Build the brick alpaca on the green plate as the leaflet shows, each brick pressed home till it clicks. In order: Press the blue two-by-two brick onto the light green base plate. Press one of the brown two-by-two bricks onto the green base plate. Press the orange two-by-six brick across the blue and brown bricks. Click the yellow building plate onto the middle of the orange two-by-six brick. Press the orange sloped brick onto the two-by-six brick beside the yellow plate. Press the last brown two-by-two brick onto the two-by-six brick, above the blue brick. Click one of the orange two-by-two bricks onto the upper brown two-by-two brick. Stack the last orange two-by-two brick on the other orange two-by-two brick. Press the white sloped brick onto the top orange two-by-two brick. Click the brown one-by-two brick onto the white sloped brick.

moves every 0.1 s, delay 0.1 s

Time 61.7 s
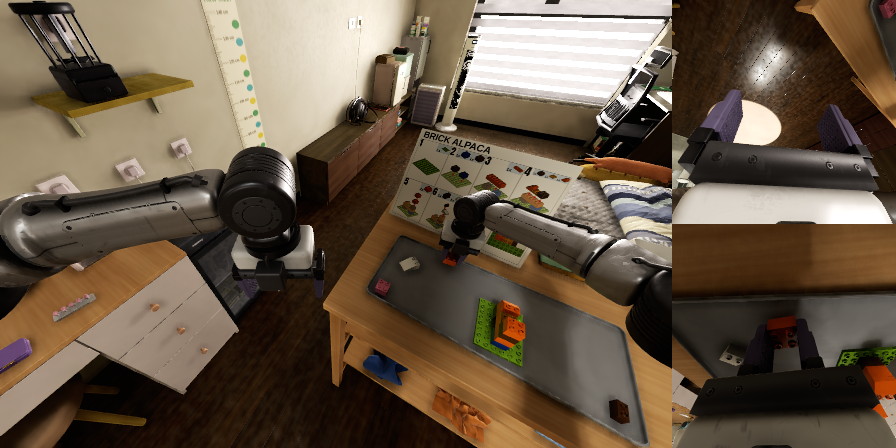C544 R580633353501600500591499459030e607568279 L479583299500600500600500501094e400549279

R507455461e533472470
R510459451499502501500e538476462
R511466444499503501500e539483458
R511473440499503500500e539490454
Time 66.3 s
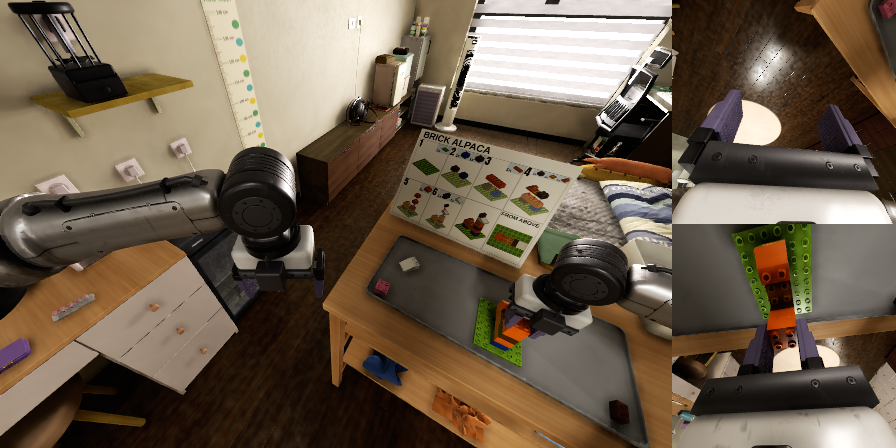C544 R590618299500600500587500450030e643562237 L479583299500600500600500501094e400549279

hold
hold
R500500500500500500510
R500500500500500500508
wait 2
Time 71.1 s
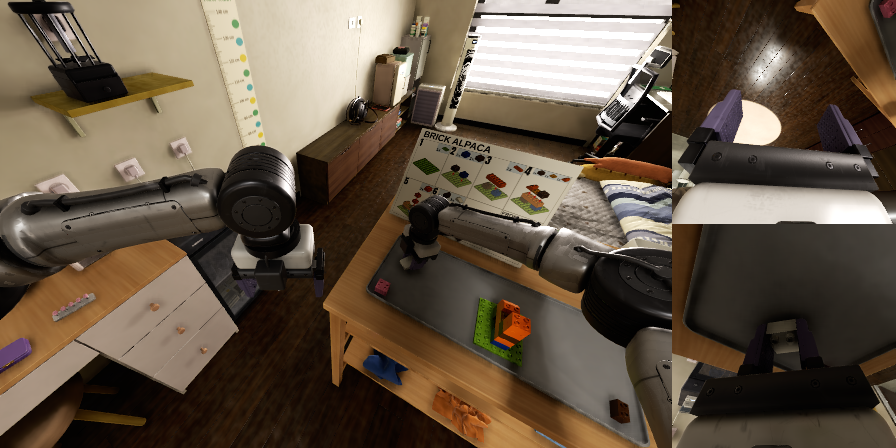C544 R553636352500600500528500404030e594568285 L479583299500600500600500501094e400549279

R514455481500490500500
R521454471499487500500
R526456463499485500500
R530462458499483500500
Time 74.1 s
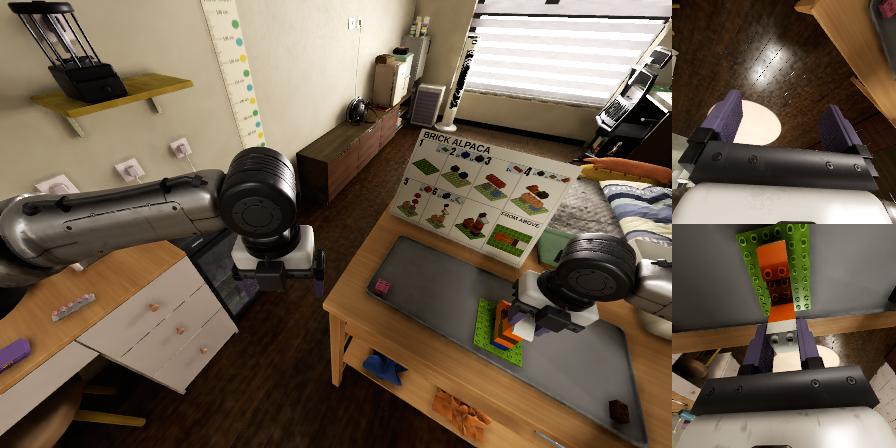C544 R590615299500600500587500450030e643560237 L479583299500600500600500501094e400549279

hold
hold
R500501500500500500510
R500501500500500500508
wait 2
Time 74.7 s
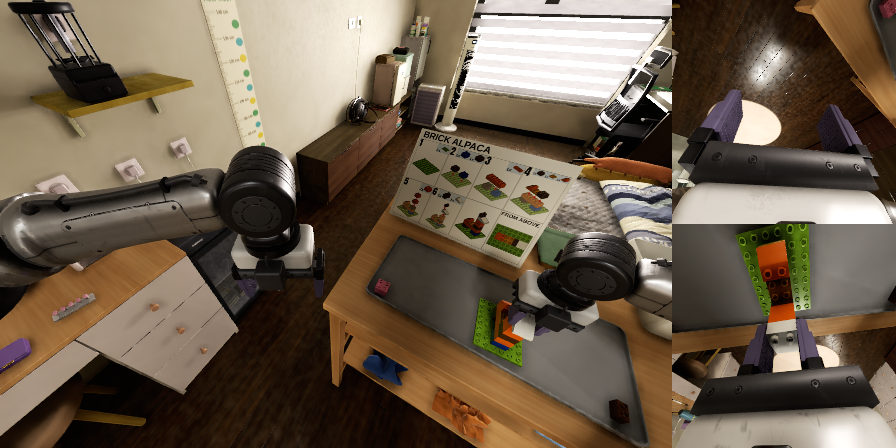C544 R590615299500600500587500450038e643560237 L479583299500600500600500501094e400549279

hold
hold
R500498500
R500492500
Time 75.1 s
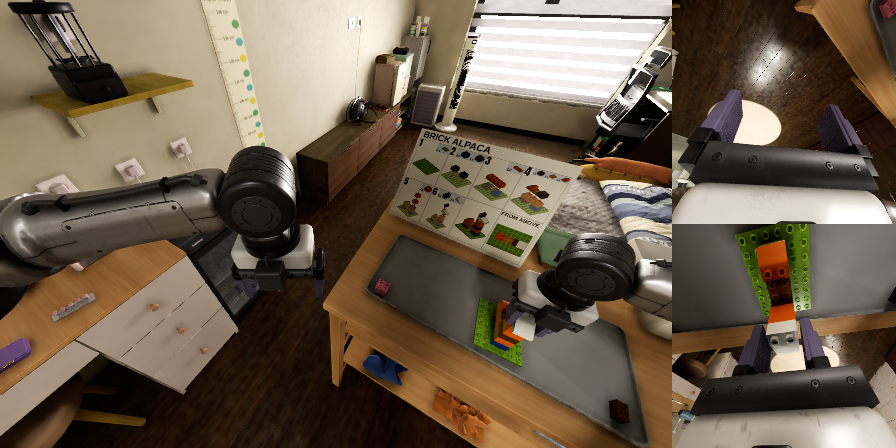C544 R590615299500600500587500450038e643560237 L479583299500600500600500501094e400549279

R500485500
R500476500
R502470499e499489497
R510475493500501500500
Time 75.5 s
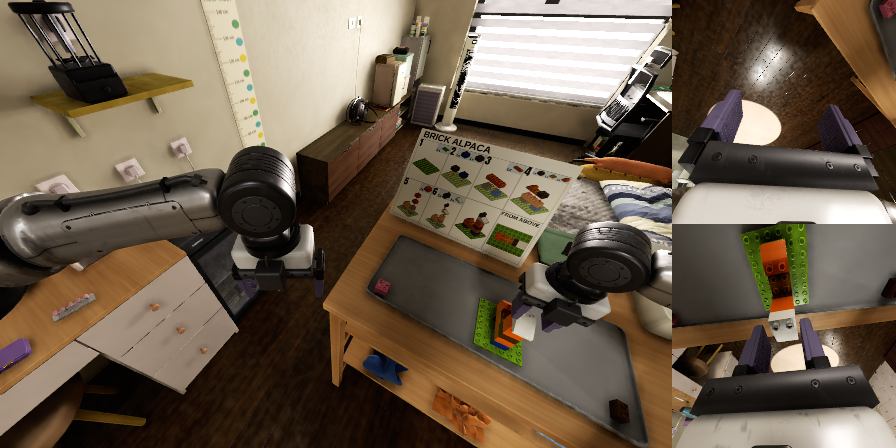C544 R591606299500600500587500450038e643558236 L479583299500600500600500501094e400549279

R520484485500502500491
R531496475499503500500
R539504468499504500500
R544513465500504500500
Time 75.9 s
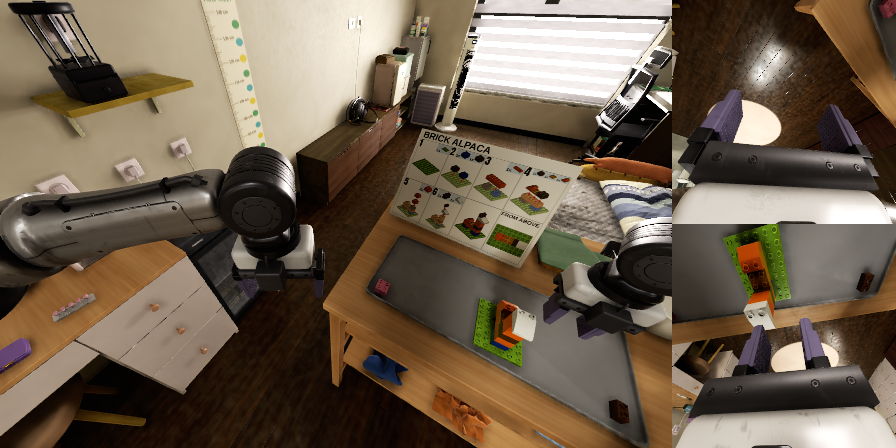C544 R602603290500600500585500447036e648563223 L479583299500600500600500501094e400549279

R545519464500504499500
R544526465500503499500
R541531467499503500500
R537537471499503500500e500530455
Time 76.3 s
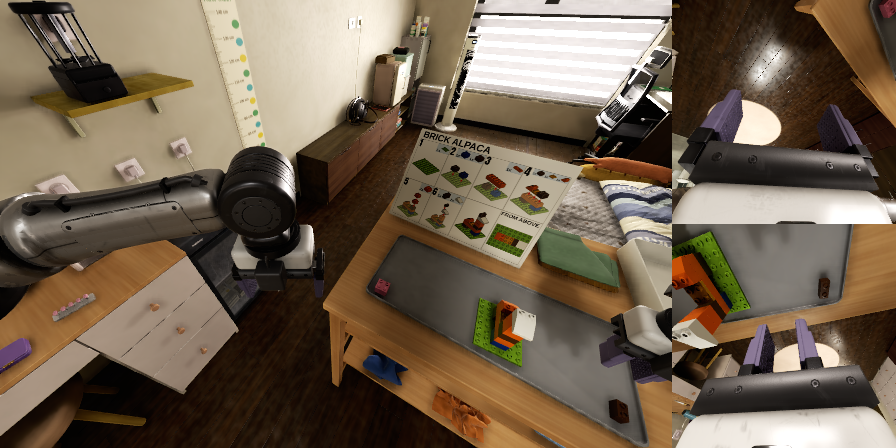C544 R620613276500600500582500443029e652577202 L479583299500600500600500501094e400549279

R532540475500503500500e497528461
R522540483500503499500
R513536490
R506527496
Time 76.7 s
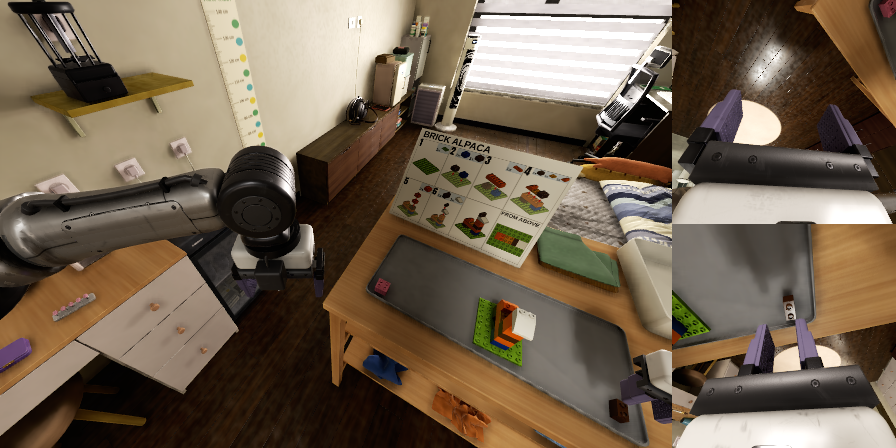C544 R630629269500600500580499440029e651585190 L479583299500600500600500501094e400549279

R503517498
hold
R500502500
hold
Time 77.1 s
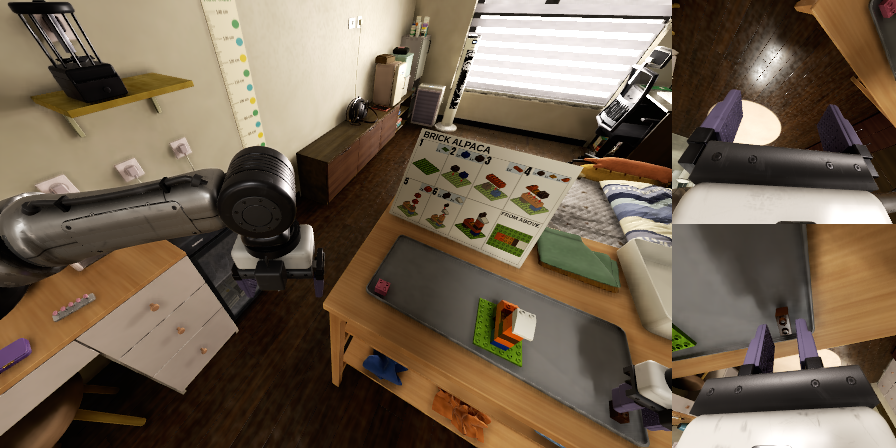C544 R631633268501600500580499440029e650585189 L479583299500600500600500501094e400549279

hold
R500505500500500501500
R500511500
R500514500
R500512500500500500477
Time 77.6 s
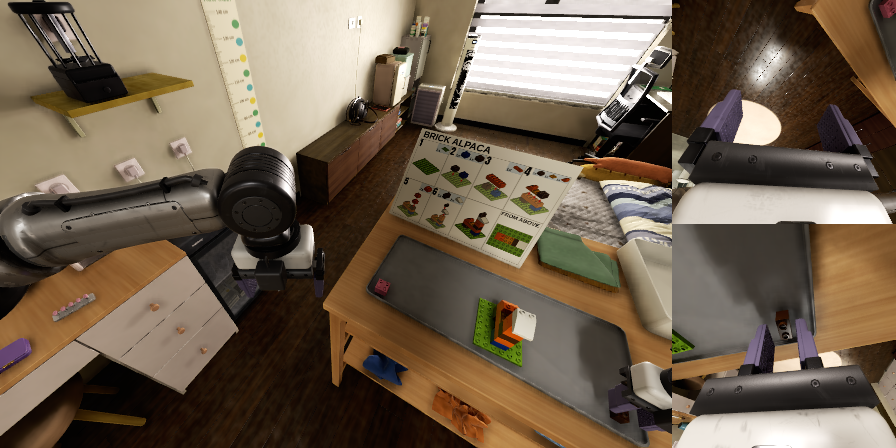C544 R631637268500600500580500440029e651585189 L479583299500600500600500501094e400549279

R500508500
R500504500
hold
hold
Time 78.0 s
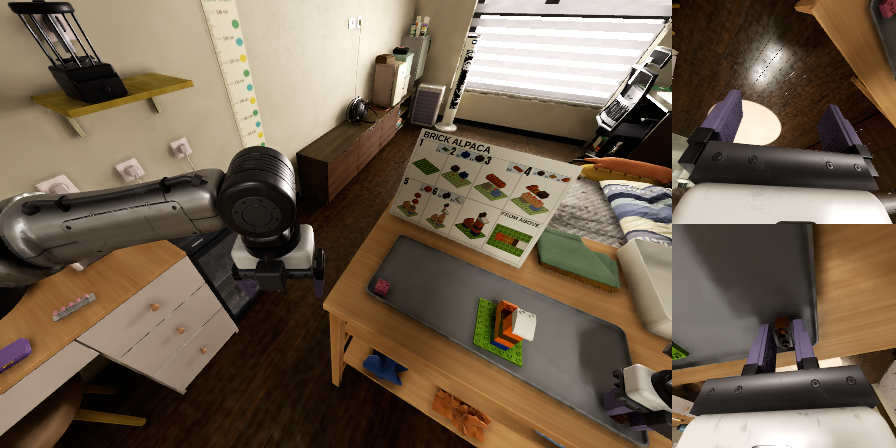C544 R631639268500600499580500440015e651584189 L479583299500600500600500501094e400549279

hold
hold
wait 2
R500493500
R500484500
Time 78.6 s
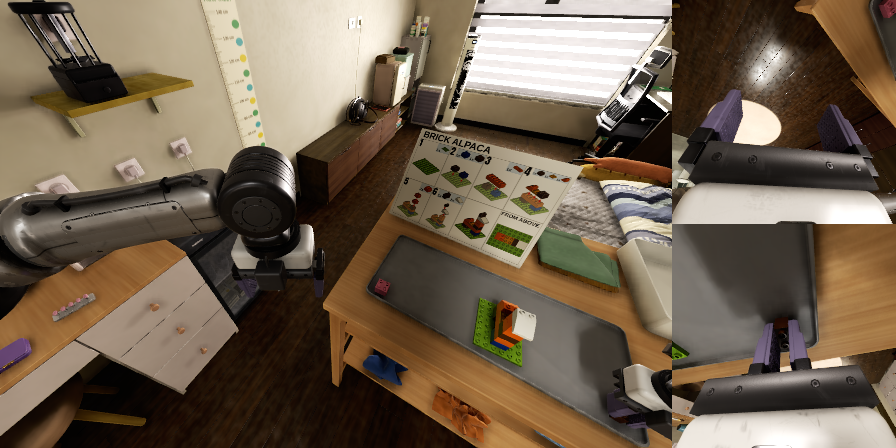C544 R631638268500600500580500440014e651584189 L479583299500600500600500501094e400549279

R499471501500497500500
R496461504500493500500
R490452509500485500500
R484448514500476500500
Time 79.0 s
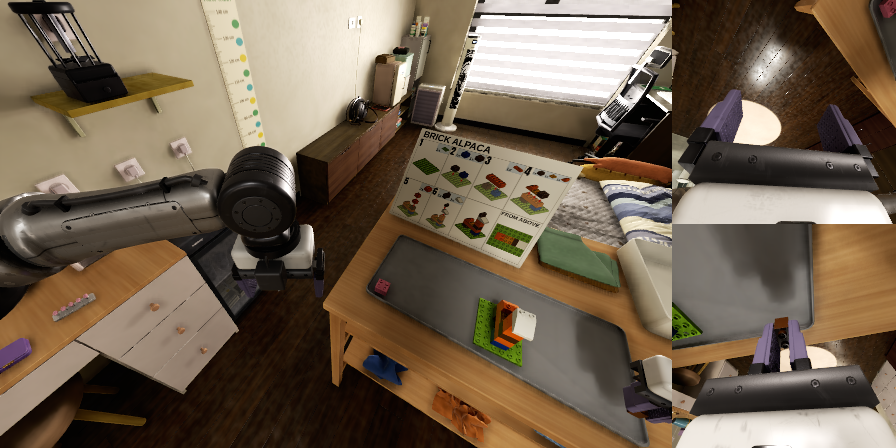C544 R629623270500600500586500449014e651583191 L479583299500600500600500501094e400549279

R477451520500469500500
R472457524500466500500
R469466527499464500500
R468474528499464500500
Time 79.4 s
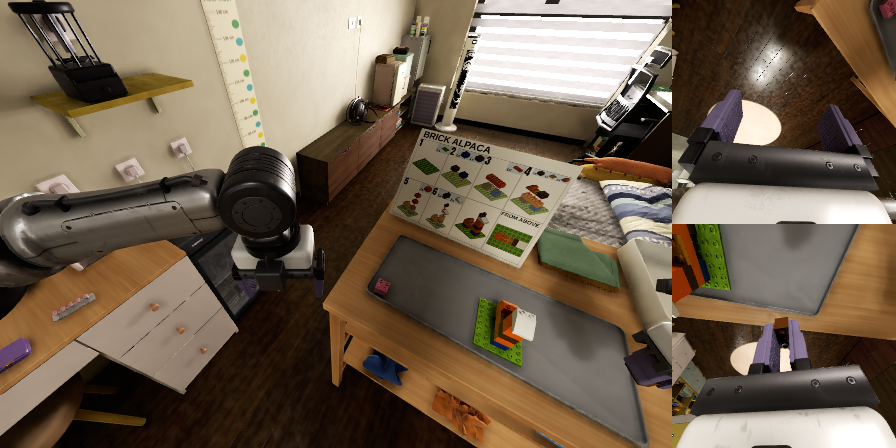C544 R620607277500600500599500486014e652576201 L479583299500600500600500501094e400549279

R467482528500464500500
R467486527500464500500e492475538
R467492527500464500500e490475537
R469495527500464500500e488477536
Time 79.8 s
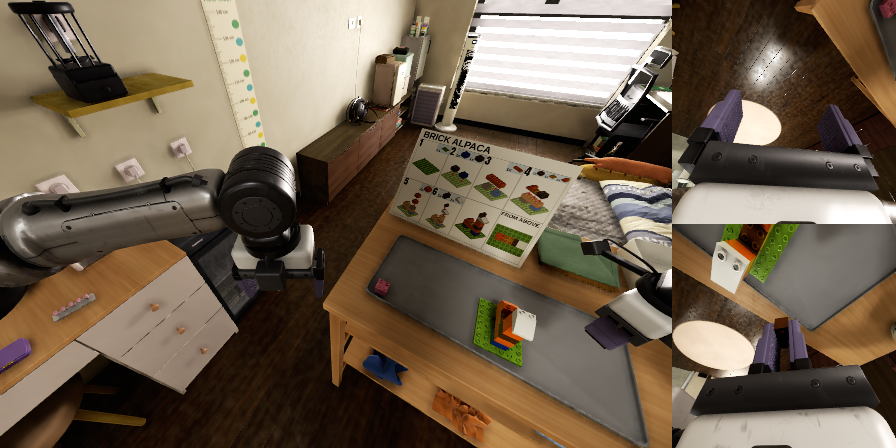C544 R606599289501600499593500537014e649566218 L479583299500600500600500501094e400549279

R470502526500465501500e487483534
R472506523500466501500e487487531
R478512518500470500500
R485516513501477500500
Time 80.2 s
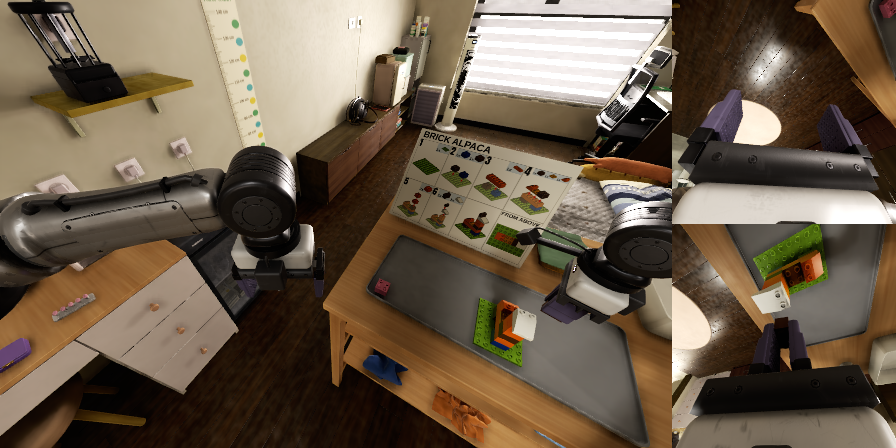C544 R593601299501600499560500580014e643558235 L479583299500600500600500501094e400549279

R492517507501486500500
R497514502
R500508500500499500500
hold
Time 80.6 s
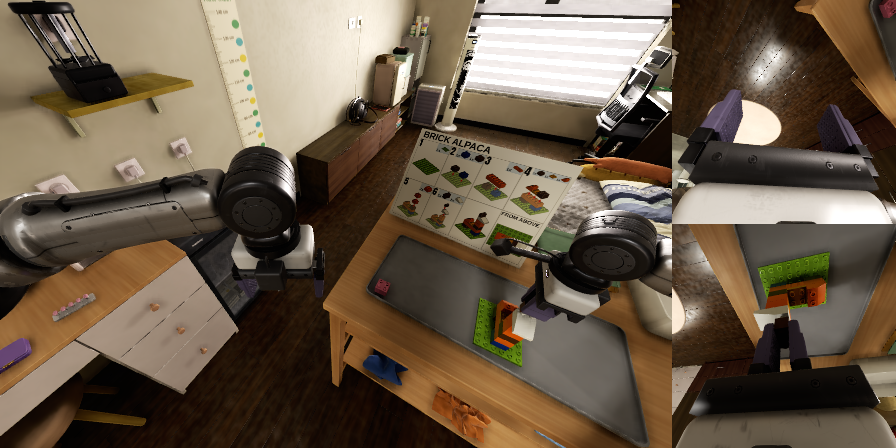C544 R591607301501600500550500587014e642559238 L479583299500600500600500501094e400549279

hold
hold
R501501500
R501503500
R501504500
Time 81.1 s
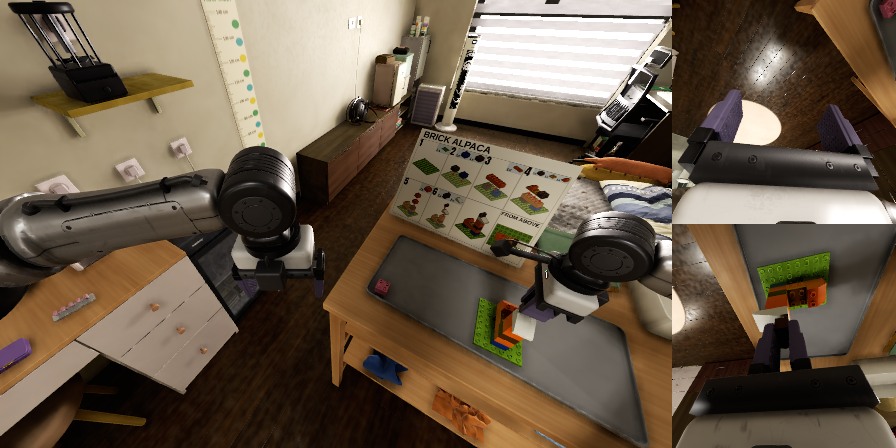C544 R592607301501600500550500587014e642559238 L479583299500600500600500501094e400549279

R500505499
R500509498
R499514498
R499515497
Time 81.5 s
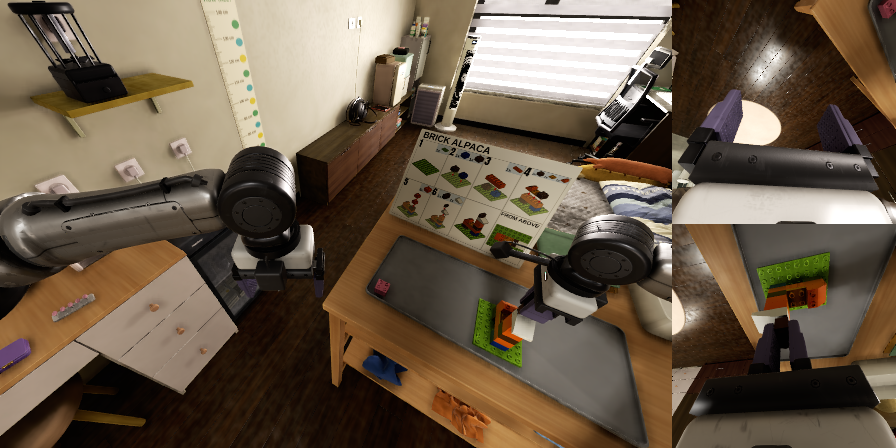C544 R591608301500600500550500587014e642560237 L479583299500600500600500501094e400549279

R499514497
R500510498
R500506499
R500505499
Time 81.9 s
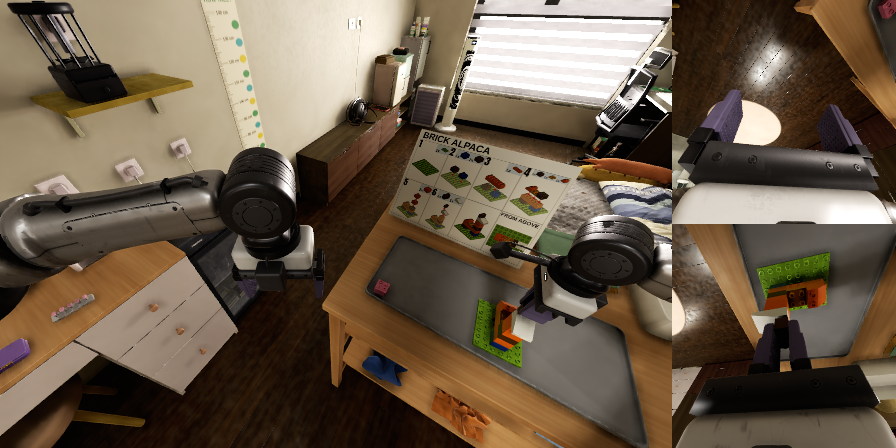C544 R591608301500600500550500587014e642560237 L479583299500600500600500501094e400549279

hold
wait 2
R500500499
R500497499
R500496500
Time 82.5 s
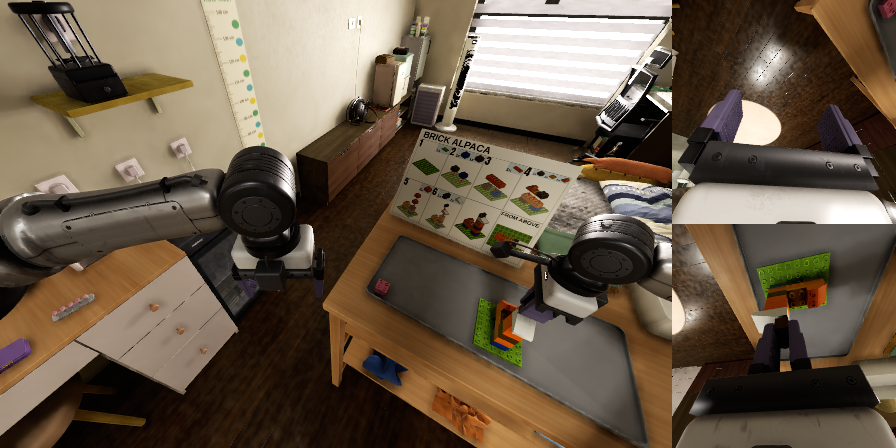C544 R592607301501600500550500587014e642560237 L479583299500600500600500501094e400549279

hold
hold
hold
R500502500500499500500
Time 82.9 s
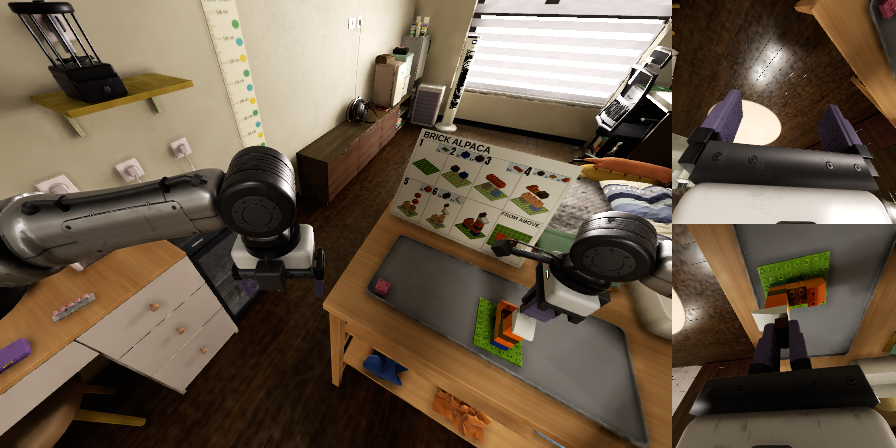C544 R592607301501600500550500587014e642560237 L479583299500600500600500501094e400549279

R500503500
R500504500
R499505500
R499509499
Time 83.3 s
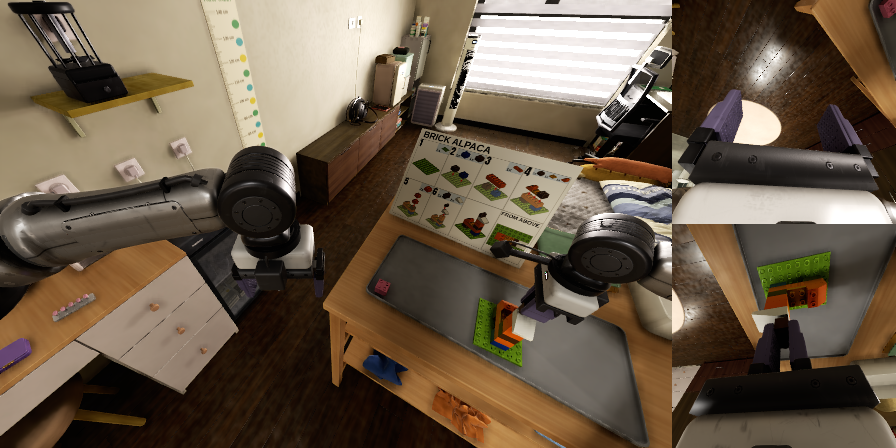C544 R592608301501600500549500587014e642560238 L479583299500600500600500501094e400549279

R499512498
R499510498e500501500
Re500500500
R500506499
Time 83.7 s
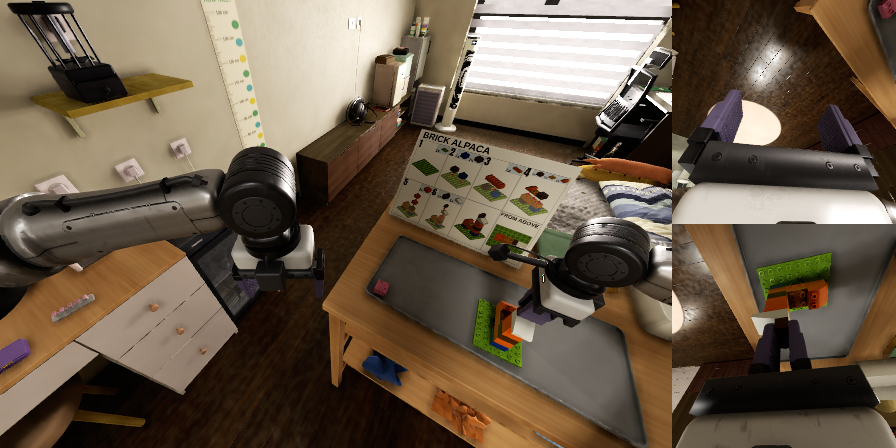C544 R591609301501600500549500587014e642560237 L479583299500600500600500501094e400549279

R500501499
R500500500
hold
hold
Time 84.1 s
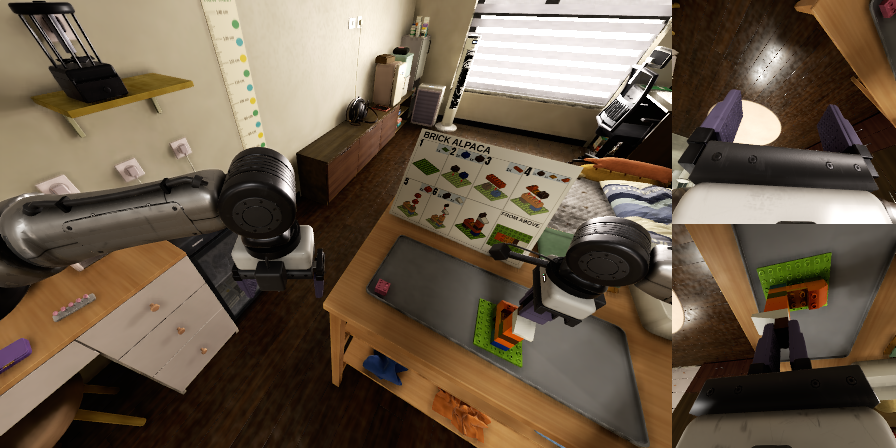C544 R592609301501600500549500587014e642560237 L479583299500600500600500501094e400549279

R500500500
R500500500500500500510
R500500500500500500508
hold
hold
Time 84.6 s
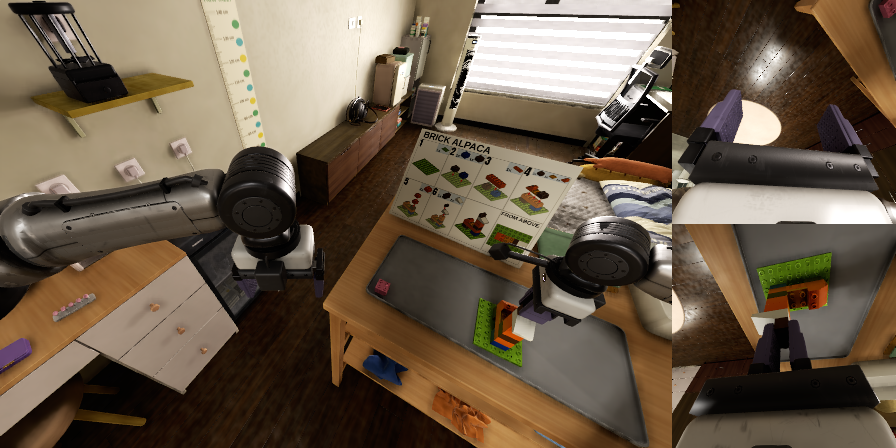C544 R592609301501600500549500587020e642560238 L479583299500600500600500501094e400549279

hold
hold
R500499500500500500538
R500493500
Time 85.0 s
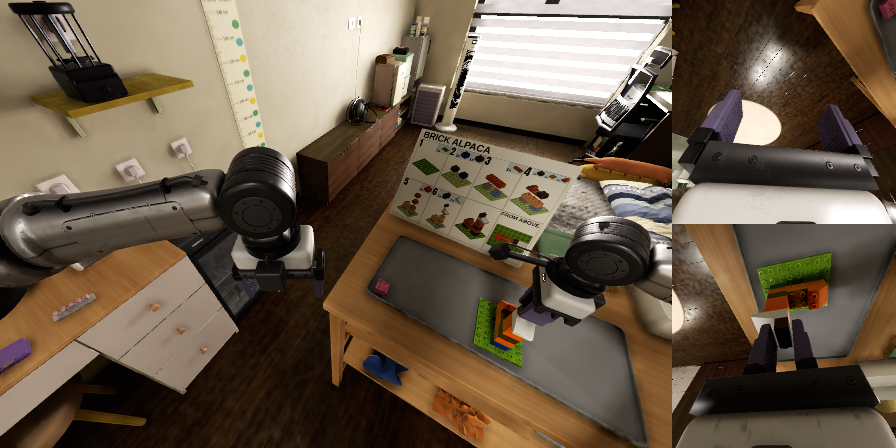C544 R592609301501600500549500587022e642560238 L479583299500600500600500501094e400549279

R500486500
R499476497
R499470493
R497469483
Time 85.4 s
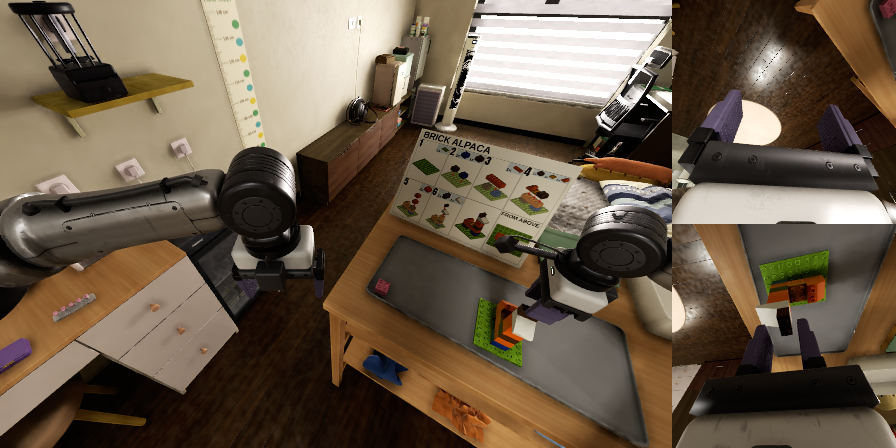C544 R591600300501600500549500587042e642558237 L479583299500600500600500501094e400549279

R496475473
R494483467e506498482
R495490468
R496495476
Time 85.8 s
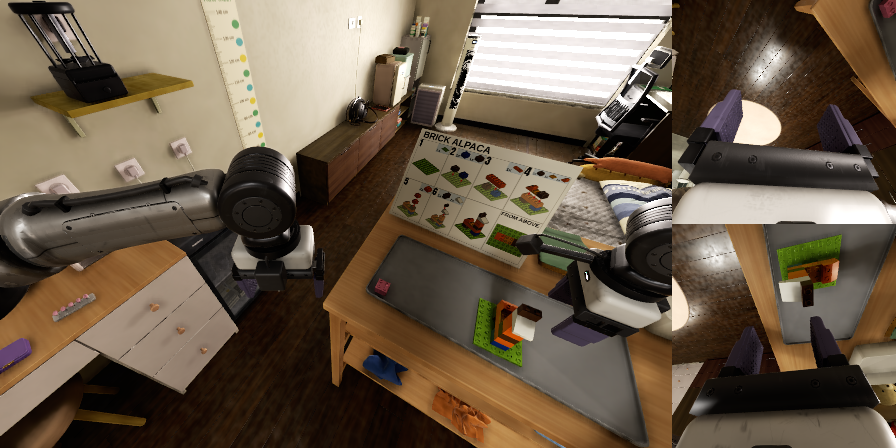C544 R589592288501600500549500587060e645557230 L479583299500600500600500501094e400549279

R497498485
R498499493
hold
hold
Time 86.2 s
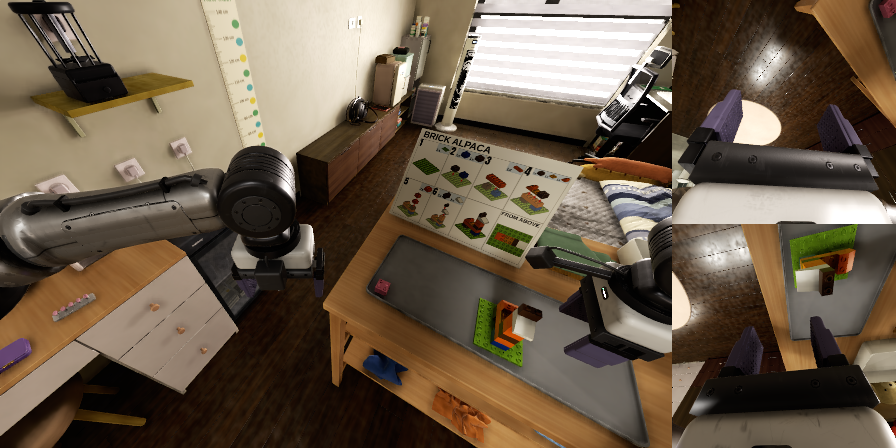C544 R589591284501600500549500587060e646558227 L479583299500600500600500501094e400549279

hold
hold
hold
hold
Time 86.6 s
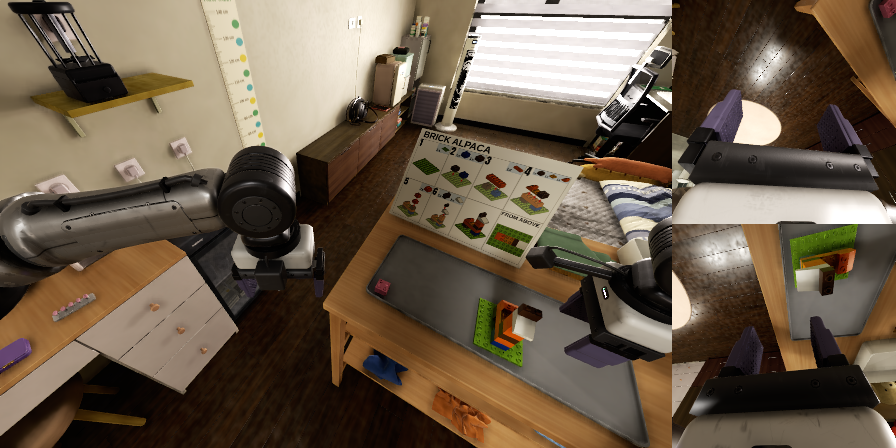C544 R589591284501600500549500587060e646558227 L479583299500600500600500501094e400549279

hold
hold
hold
hold
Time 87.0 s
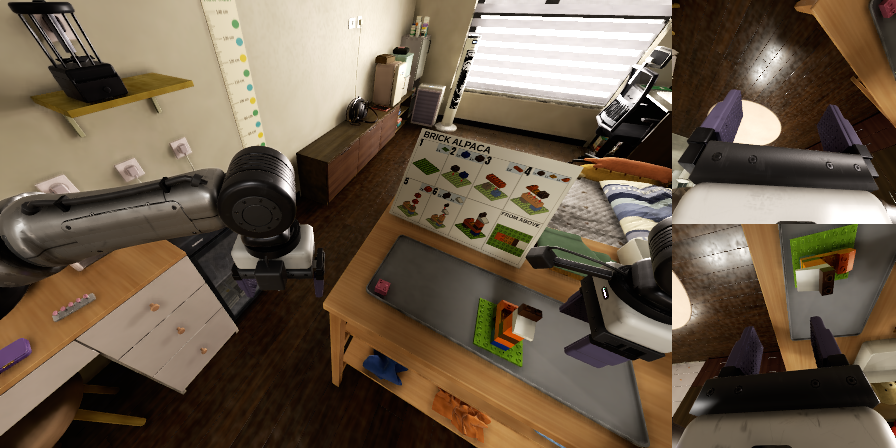C544 R589591284501600500549500587060e646558227 L479583299500600500600500501094e400549279

done
